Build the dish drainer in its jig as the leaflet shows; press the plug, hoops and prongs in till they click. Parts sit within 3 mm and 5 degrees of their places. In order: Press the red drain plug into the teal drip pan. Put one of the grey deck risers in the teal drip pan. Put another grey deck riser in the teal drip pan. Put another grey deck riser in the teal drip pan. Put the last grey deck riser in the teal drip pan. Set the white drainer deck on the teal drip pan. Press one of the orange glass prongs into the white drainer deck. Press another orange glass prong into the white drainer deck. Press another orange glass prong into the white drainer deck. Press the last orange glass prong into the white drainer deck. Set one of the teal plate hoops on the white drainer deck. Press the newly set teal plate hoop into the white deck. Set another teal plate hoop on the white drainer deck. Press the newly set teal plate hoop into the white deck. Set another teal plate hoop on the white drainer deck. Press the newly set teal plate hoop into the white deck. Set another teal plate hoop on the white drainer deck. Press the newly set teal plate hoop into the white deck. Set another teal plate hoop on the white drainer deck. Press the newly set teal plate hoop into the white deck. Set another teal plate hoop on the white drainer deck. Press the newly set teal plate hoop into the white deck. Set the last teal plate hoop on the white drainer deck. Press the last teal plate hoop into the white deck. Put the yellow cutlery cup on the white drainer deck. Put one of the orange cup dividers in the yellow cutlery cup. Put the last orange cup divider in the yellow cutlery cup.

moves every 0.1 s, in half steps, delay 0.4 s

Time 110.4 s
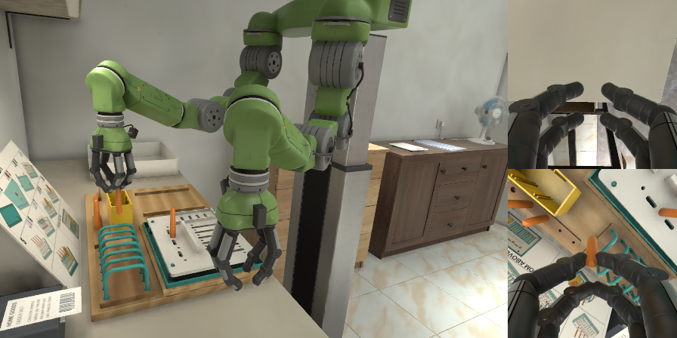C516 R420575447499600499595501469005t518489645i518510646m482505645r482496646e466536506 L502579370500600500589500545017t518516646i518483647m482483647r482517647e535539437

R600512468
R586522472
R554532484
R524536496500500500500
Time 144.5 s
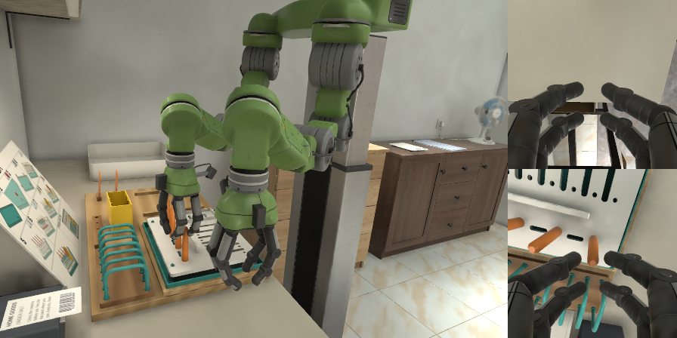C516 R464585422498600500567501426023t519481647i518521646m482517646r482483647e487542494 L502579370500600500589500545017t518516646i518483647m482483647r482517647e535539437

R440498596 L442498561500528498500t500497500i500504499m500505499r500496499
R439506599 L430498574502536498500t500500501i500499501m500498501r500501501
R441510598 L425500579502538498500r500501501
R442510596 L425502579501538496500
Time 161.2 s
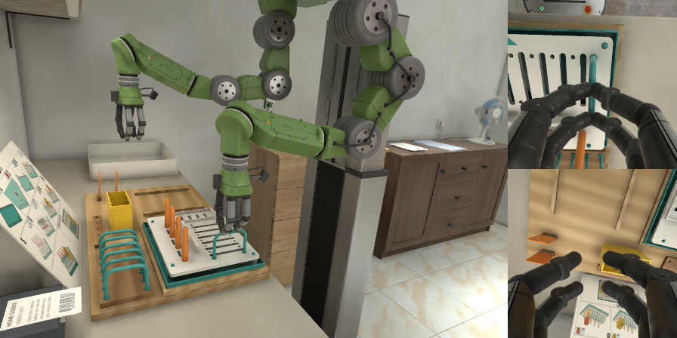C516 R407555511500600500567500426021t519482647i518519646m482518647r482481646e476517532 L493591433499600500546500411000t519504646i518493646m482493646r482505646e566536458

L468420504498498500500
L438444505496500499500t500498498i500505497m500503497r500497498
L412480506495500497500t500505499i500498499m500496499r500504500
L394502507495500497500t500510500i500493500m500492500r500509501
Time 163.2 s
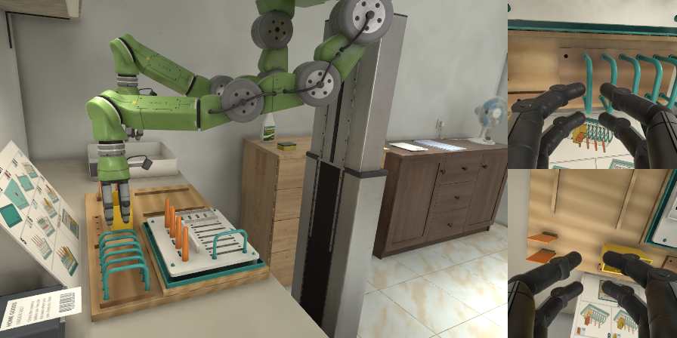C516 R406556511500600500567500426021t519482647i518519646m482518647r482481646e477517532 L424591437507599488546486412014t518515647i518485647m482485647r482515647e496517450

hold
hold
L504498497
hold
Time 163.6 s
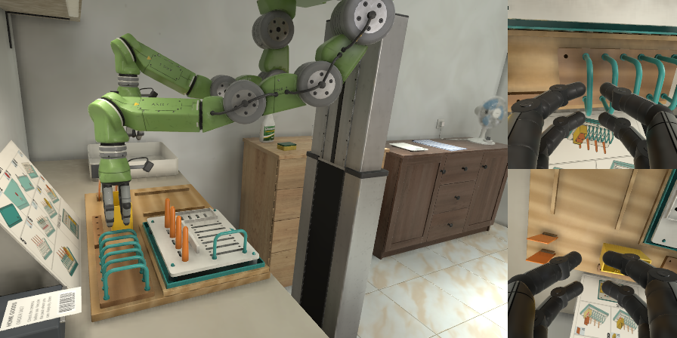C516 R406555511500600500567500426021t519482647i518519646m482518647r482481646e477517532 L424592437506599488546486412014t518515647i518485647m482485647r482515647e497518450

hold
hold
L504512501
L504526501500502500500
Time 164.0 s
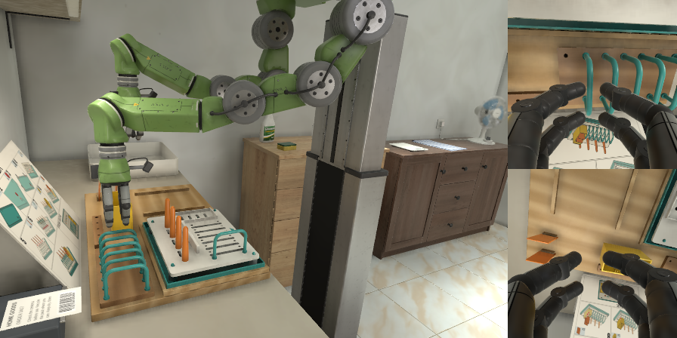C516 R406555511500600500567500426021t519482647i518519646m482518647r482481646e477517532 L424592437506599488546486412014t518515647i518485647m482485647r482515647e497518450

L504530499
L504524499t500496500i500503500m500503500r500497500
L504516499t500494500i500505500m500505500r500495500
L504508499t500494500i500505500m500505500r500495500
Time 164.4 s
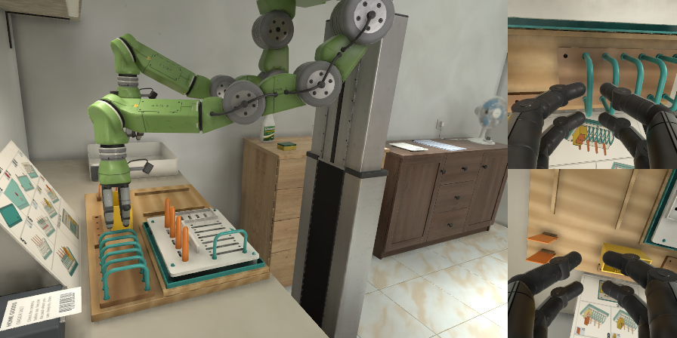C516 R406555511500600500567500426021t519482647i518519646m482518647r482481646e477517532 L424594437506599488545486412014t518515647i518485647m482485647r482515647e496518450

L504502499t500494500i500506500m500505500r500495500
Lt500499500i500501500m500505500r500495500
Lt500497499i500503499m500502499r500498499
Lt500493496i500509496m500508496r500493496
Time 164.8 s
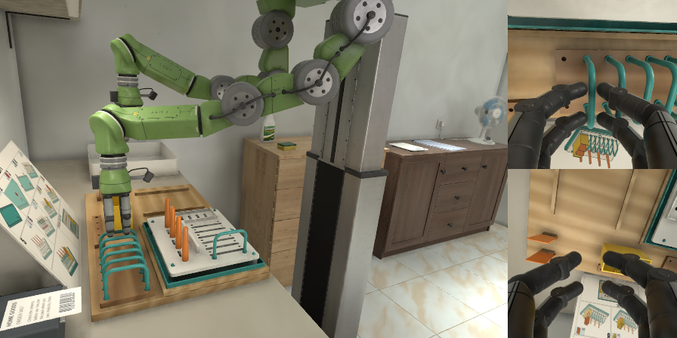C516 R406556511500600500567500426021t519482647i518519646m482518647r482481646e477517532 L424598437506599488545486412007t518511647i518488647m482488647r482512647e496519450

Lt500488494i500515493m500514493r500487493
L504496499t500486493i500518491m500518491r500483492
L504472499t500487494m500517492r500484493
L502442500r500485493
L504412501
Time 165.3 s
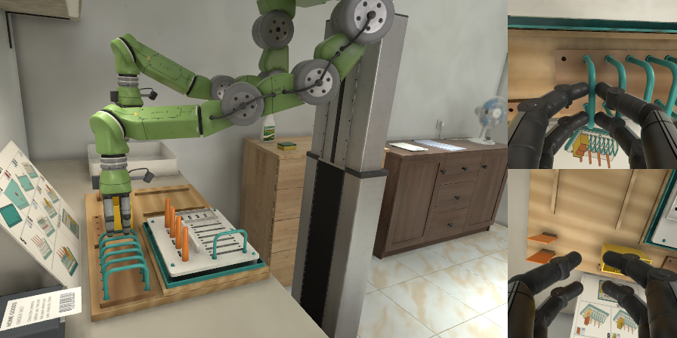C516 R406555511500600500567500426021t519482647i518519646m482518647r482481646e477517532 L424598437506599488545486412003t518509647i518489647m482490647r482509646e496519450

L510396500e508480501
L531394501e522490500
L553404500
L580430502
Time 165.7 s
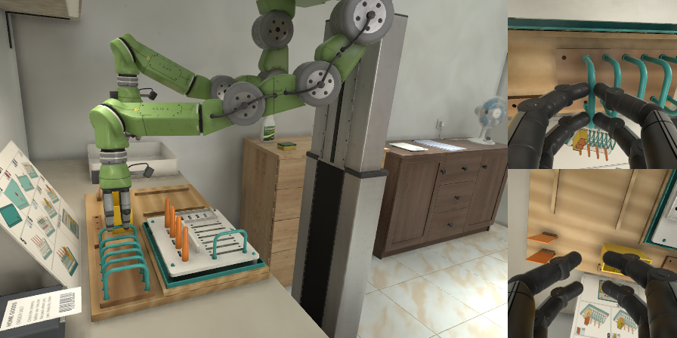C516 R406556511500600500567500426021t519482647i518519646m482518647r482481646e477517532 L424593437506599488545486412002t518508647i518490647m482491646r482508646e497518450

L600454504
L613476504
L616488503
L616492503501498496500
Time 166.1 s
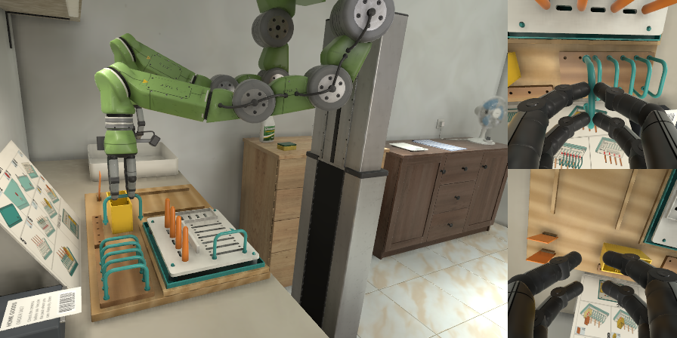C516 R406556511500600500567500426021t519482647i518519646m482518647r482481646e477517532 L431570437505599487545487412002t518508647i518490646m482491646r482508646e508517451

L615494505
L615496505
L615502505
L611520504502500498500
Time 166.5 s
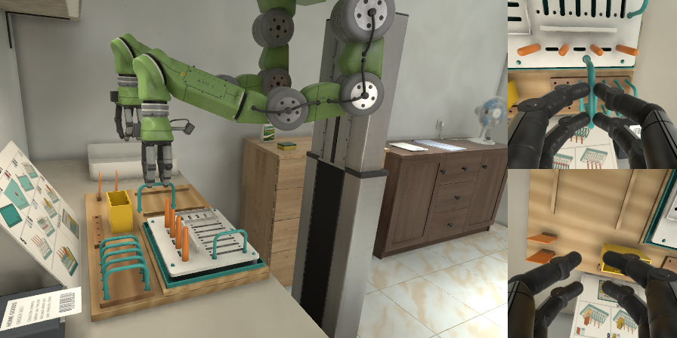C516 R406555511500600500567500426021t519482647i518519646m482518647r482481646e477517532 L454566438504599487545487412002t518508647i518490646m482491646r482508646e529521453

L598544502
Re500498500 L571574501e566542506
L541588501
L518580501
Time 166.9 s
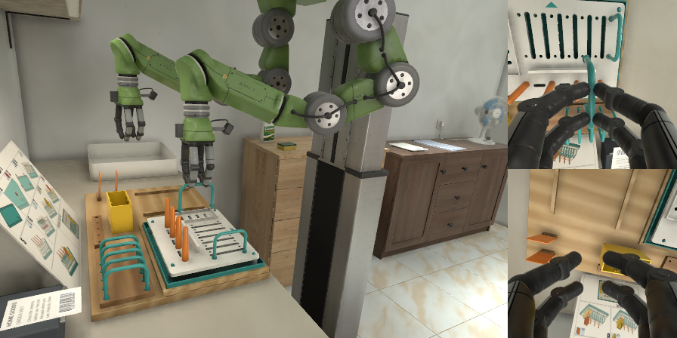C516 R406555511500600500567500426021t519482647i518519646m482518647r482481646e476517532 L477565439505599488545487412002t518508647i518490646m482491646r482508646e552523454

L504556501
L502530502
hold
hold
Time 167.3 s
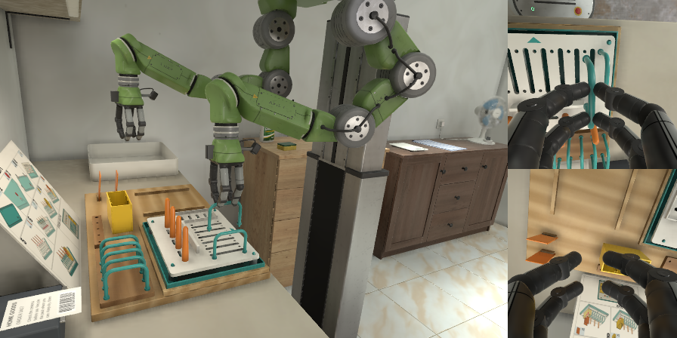C516 R406555511500600500567500426021t519482647i518519646m482518647r482481646e476517532 L490581440506599488545487412002t518508647i518490646m482491646r482508646e562531455

hold
hold
hold
L500512500
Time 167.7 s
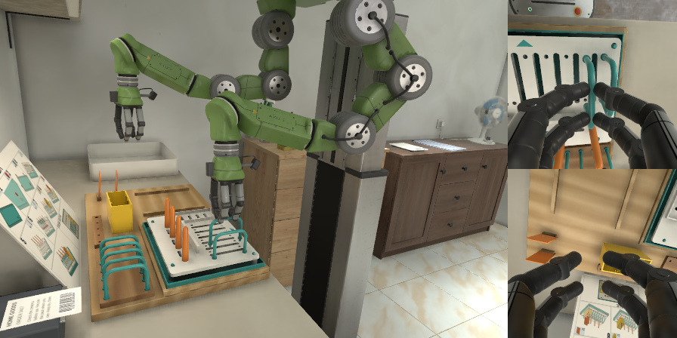C516 R406556511500600500567500426021t519482647i518519646m482518647r482481646e477517532 L490586440506599488545487412002t518508647i518490646m482491646r482508646e562532456

L500524500
L502528502500502502500
L502524502
hold
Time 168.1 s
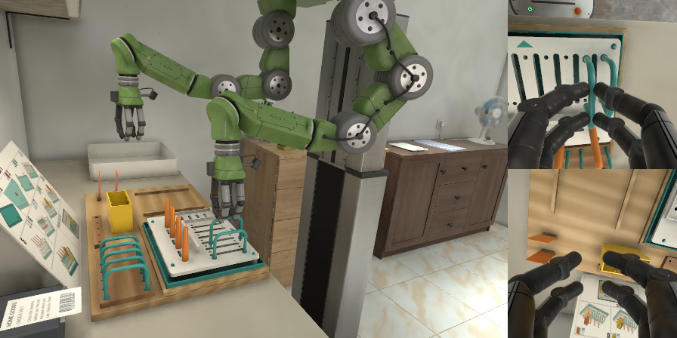C516 R406555511500600500567500426021t519482647i518519646m482518647r482481646e477517532 L490586440506599488545487412002t518508647i518490646m482491646r482508646e562533456

L502504500
hold
L502502500
Lt500491496i500514494m500512495r500489495
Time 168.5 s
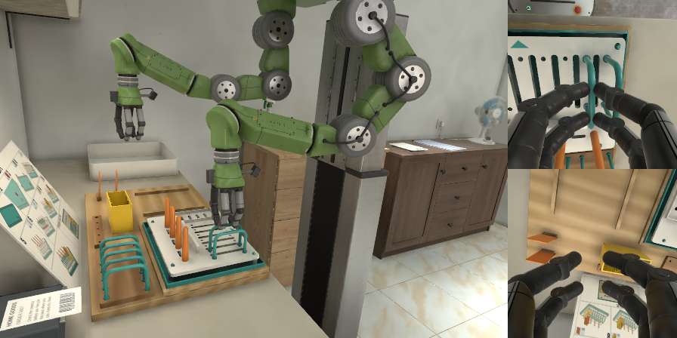C516 R406555511500600500567500426021t519482647i518519646m482518647r482481646e477517532 L490591440505599488544487411002t518508647i518490646m482491646r482508646e563534456

Lt500497499i500505499m500504499r500496499
L504500499t500501500i500499500m500499500r500501500
Lt500501500i500499500m500499500r500501500
Lt500502500i500498500m500498500r500502500
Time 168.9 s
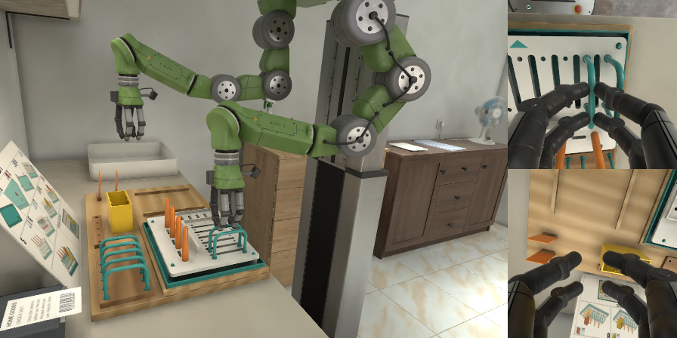C516 R406555511500600500567500426021t519482647i518519646m482518647r482481646e477517532 L490592440505599488544487411002t518508647i518490646m482491646r482508646e563535456

Lt500502500i500498500m500498500r500502500
Lt500505500i500495500m500495500r500505500
Li500497500
Lm500498500r500503500
hold
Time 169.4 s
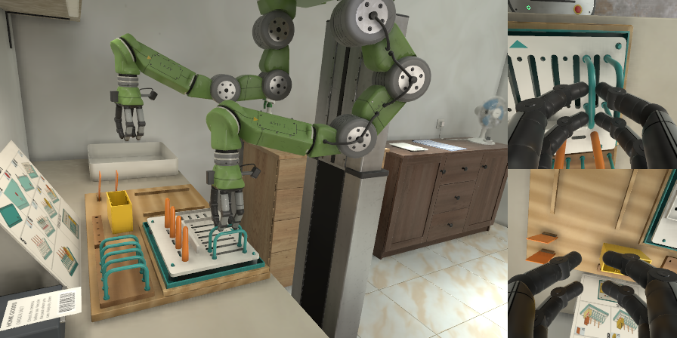C516 R406555511500600500567500426021t519482647i518519646m482518647r482481646e477517532 L490592440505599488544487411007t518511647i518488647m482488647r482511646e563535456

hold
L500488502
L501480504t500496500i500504500m500503500r500498500
L500484502505500503500t500494500i500506500m500505500r500495500
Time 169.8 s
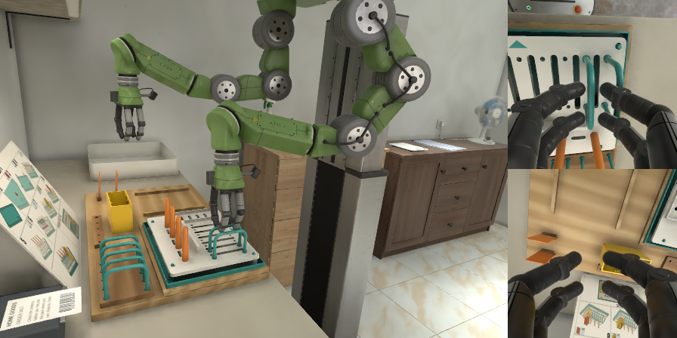C516 R406555511500600500567500426021t519482647i518519646m482518647r482481646e477517532 L490592440505599488544487411015t518515647i518485647m482484647r482515646e563535456

L502494500509500504500t500494500m500505500
L504500497513500506500t500494500i500506500m500505500r500495500
L504500497513500506500t500494500i500506500m500505500r500495500
L504500497511500504500i500506500m500505500r500495500
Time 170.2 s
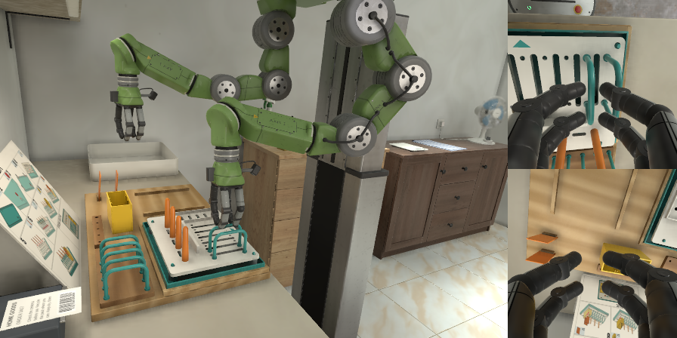C516 R406555511500600500567500426021t519482647i518519646m482518647r482481646e477517532 L489589440504599489544489411009t518512647i518487647m482487647r482513646e563534456

L504500497507500503500m500505500r500495500
L502508500504500501500t500494498i500508497m500506498r500495498
L502514502t500496498i500506497m500504498r500496498
L502518500t500492496i500511495m500509495r500491496
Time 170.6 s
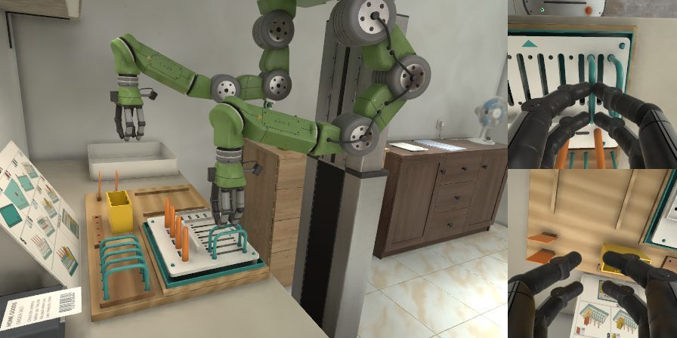C516 R406555511500600500567500426021t519482647i518519646m482518647r482481646e477517532 L490589440501600498545498410000t518506648i518492648m482492647r482508647e565534456

L504524499
L504524499t500492497
hold
hold
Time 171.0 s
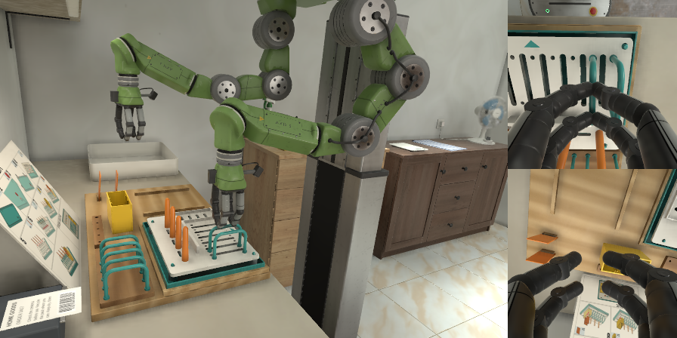C516 R406555511500600500567500426021t519482647i518519646m482518647r482481646e477517532 L490590440500600500544500410000t519505647i518494647m482494646r482506646e565534456

L504494499
L500466500
L481434497m500508497
L460420493496500501500t500495497i500509496m500505498r500495498
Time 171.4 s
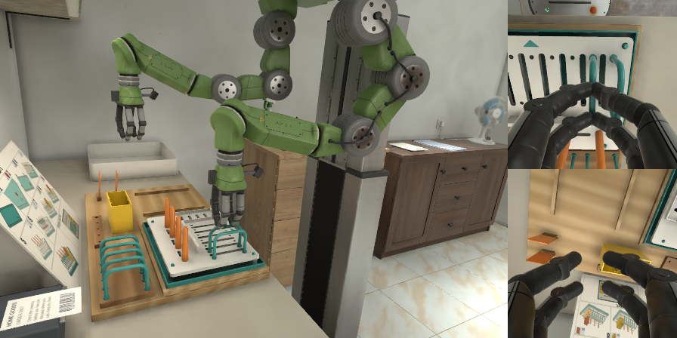C516 R407555511500600500567500426021t519482647i518519646m482518647r482481646e476517532 L490590440500600500545500410000t519504647i518494647m482494646r482506646e564534456

L431448490494498499500t500499498i500505497m500502499r500498499
L404486487493498497500t500505499i500497499m500496500r500505500
L389508484495500497500t500509499i500492499m500491500r500509500
L387514482493500497500t500508500i500492500
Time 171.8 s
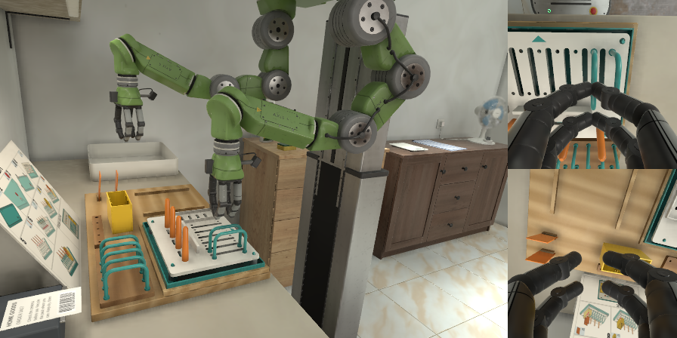C516 R406555511500600500567500426021t519482647i518519646m482518647r482481646e477517532 L485580439500600499545499410000t519505647i518493648m482494646r482506647e560530455

L389516482493500497500
L391514483492500499500i500497500
L391514483492500501500t500501500
L393514483492500501500
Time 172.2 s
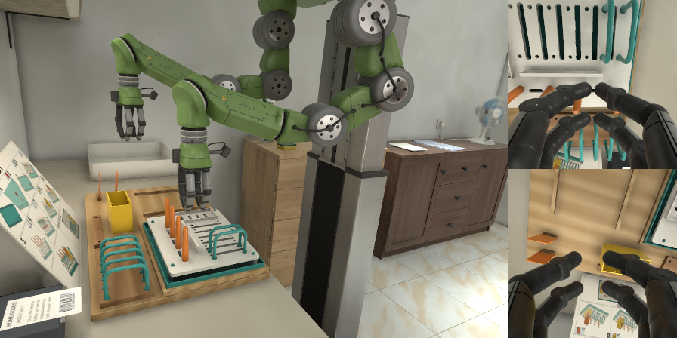C516 R406555511500600500567500426021t519482647i518519646m482518647r482481646e477517532 L464579435504600495545494411009t519513646i518488646m482487646r482513647e537528451

L397520482494500501500
L408528484494500501500
L441538490
L475542496
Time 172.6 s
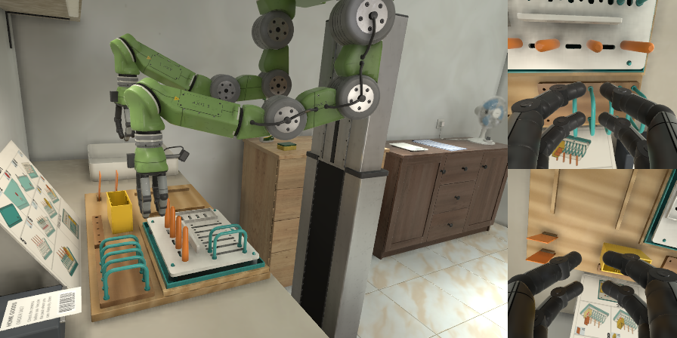C516 R406555511500600500567500426021t519482647i518519646m482518647r482481646e477517532 L444582432506599491545489411014t518515647i518485646m482485646r482515647e520525449

L498530500
hold
L506500499498500502500
hold
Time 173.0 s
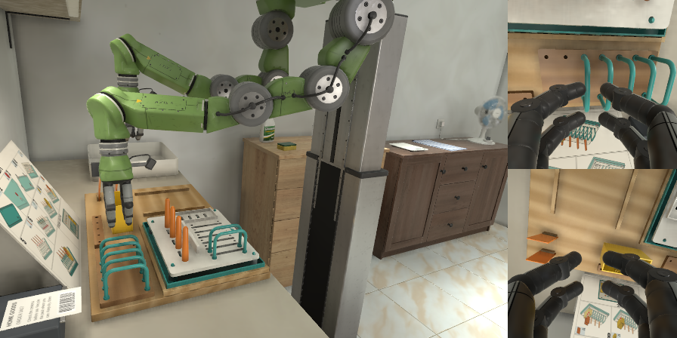C516 R406556511500600500567500426021t519482647i518519646m482518647r482481646e477517532 L428589429508599488545486412014t518515647i518485646m482485646r482515647e500518447

hold
L500514500e493490497
Re498496498 L502526500e491494498
L504530499
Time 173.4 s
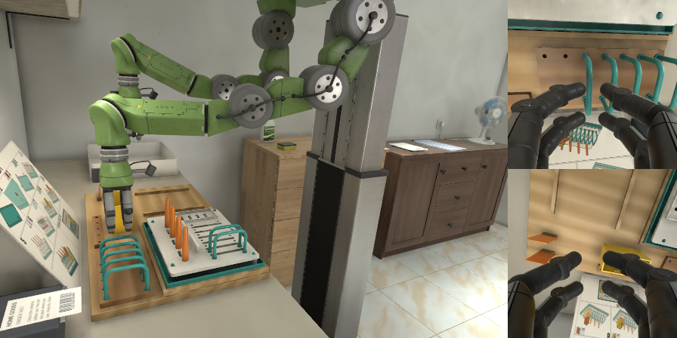C516 R406555511500600500567500426021t519482647i518519646m482518647r482481646e477517532 L428591429506599487545486412014t518515647i518485646m482485646r482515647e500520447

L504526499t500497500i500502500m500502500r500497500
L504516499t500495500i500505500m500505500r500495500
L504510499t500495500r500495500
Lt500495500i500505500m500505500r500494500
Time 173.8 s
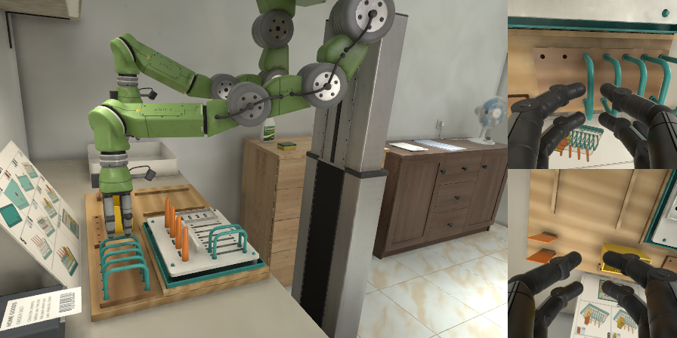C516 R406556511500600500567500426021t519482647i518519646m482518647r482481646e477516532 L428595429507599487545486412014t518515647i518485646m482485646r482515647e499519447

Lt499500500i500502500m500505500r500494500
Lt500497499i500504498m500504498r500496498
Lt500493497i500511495m500510495r500490495
Lt500489495i500516493m500516492r500484492
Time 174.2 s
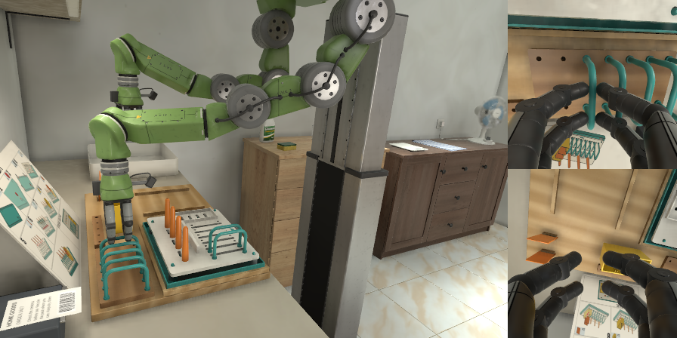C516 R406555511500600500567500426021t519482647i518519646m482518647r482481646e477516532 L428599429506599487545486412006t519511647i518489647m482489647r482511647e499520447

L502494500t500489495i500516493r500484492
L502472500t500489495r500484492
L502444500
L504414501
L511398502
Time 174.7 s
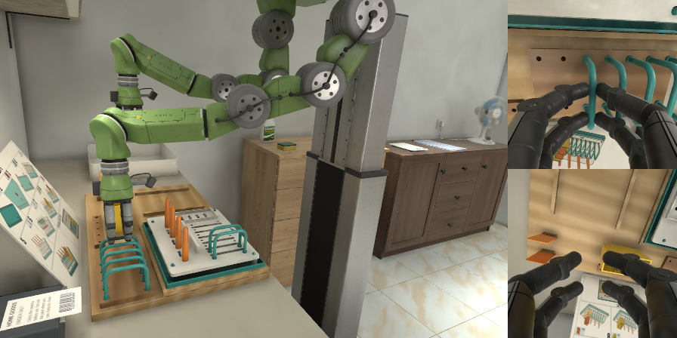C516 R406556511500600500567500426021t519482647i518519646m482518647r482481646e477516532 L428599429506599487545486412003t518509646i518490646m482490646r482509647e499520447

L528394507
L549402511
L573426519502500498500e557496510
L592448526e574510513
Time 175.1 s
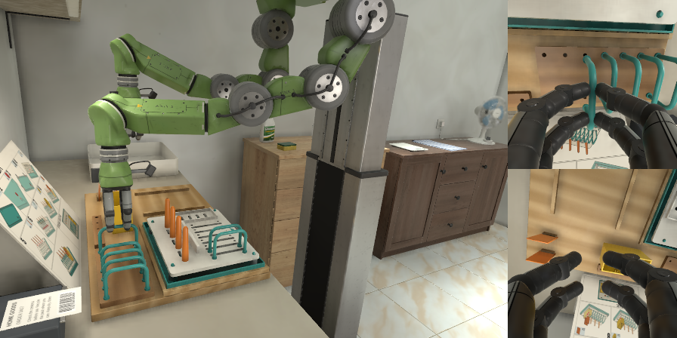C516 R406556511500600500567500426021t519482647i518519646m482518647r482481646e477516532 L428589429506599487545486412003t518509646i518491646m482490646r482509646e501518447

L605470530
L609482531
L611488530
L609488531e594508513
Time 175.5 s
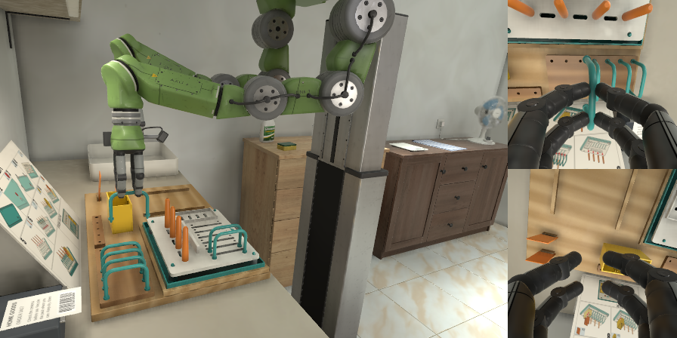C516 R406555511500600500567500426021t519482647i518519646m482518647r482481646e477516532 L439568432505599488545487412003t518509646i518491646m482490646r482509646e515516450

L609494531e594514511
L607504531e593518509
Re498500498 L598530527e589524506
L581560522
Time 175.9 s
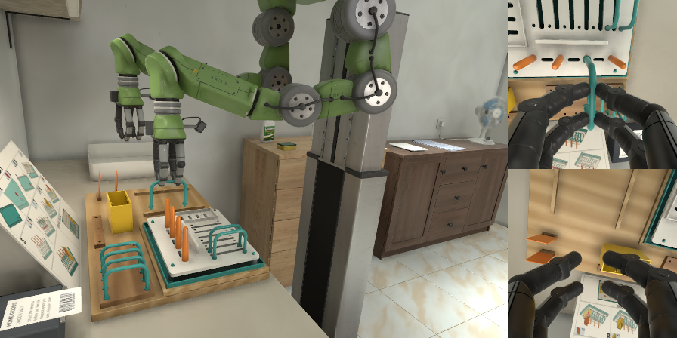C516 R406555511500600500567500426021t519482647i518519646m482518647r482481646e477516532 L461564439504599488545487412003t518509646i518491646m482490646r482509646e536518453

L554586515
L526594507
L511580502502500500500
L504556501
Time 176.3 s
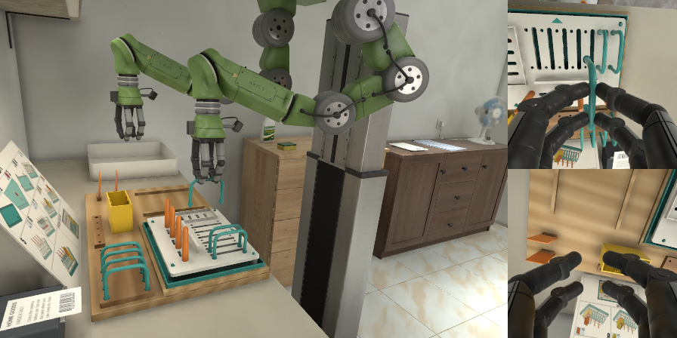C516 R406555511500600500567500426021t519482647i518519646m482518647r482481646e477516532 L481567445505599488545487412003t518509646i518491646m482490646r482509646e555524455

L502530502
hold
hold
hold
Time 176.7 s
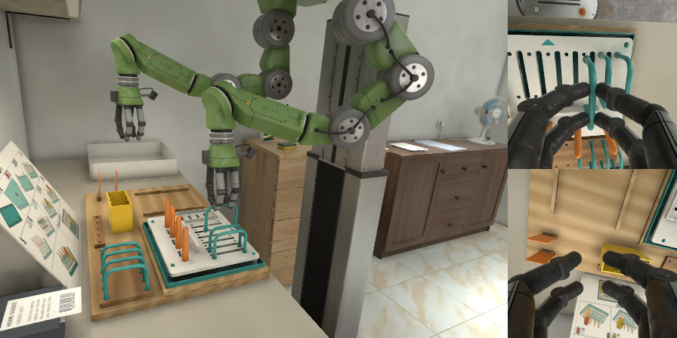C516 R406555511500600500567500426021t519482647i518519646m482518647r482481646e477516532 L486583446506599488545487412003t518509646i518491646m482490646r482509646e559530455

hold
hold
L500512500498498498500
L500524502497496496500
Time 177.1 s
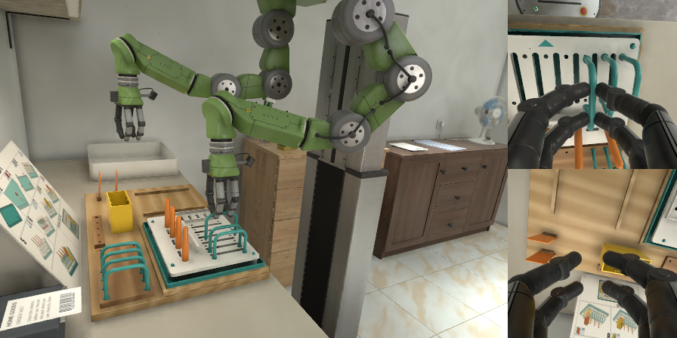C516 R406555511500600500567500426021t519482647i518519646m482518647r482481646e477516532 L486587447506599489545487412003t518509646i518491646m482490646r482509646e560532455

L502526502
L502522500
L502512500
hold
